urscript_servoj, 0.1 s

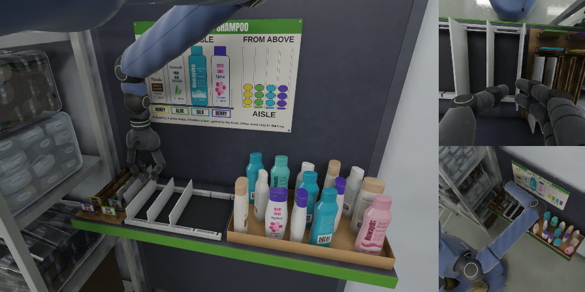R joints 95 13 -120 93 -60 4 79, 750 21 112, -1 1 -100, 0 100 1, 10, tips 0 -17 176, 15 16 178, -15 16 178. Torso joints 910. Base. Camera 59 -416 605, 87 23 -45, 24 -97 -2
servoj([1.6515, 0.2330, -2.1030, 1.6205, -1.0487, 0.0618, 1.3830])
rq_move(238)
set_thumb([0.000, -0.017, 0.176])
set_index([0.015, 0.016, 0.178])
set_middle([-0.015, 0.016, 0.178])
set_torso([0.910])
set_base([0.000, 0.000, 0.0000])

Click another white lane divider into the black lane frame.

servoj([1.6284, 0.1324, -2.0765, 1.5110, -1.0750, 0.0874, 1.3877])
set_base([0.000, 0.000, 0.0004])
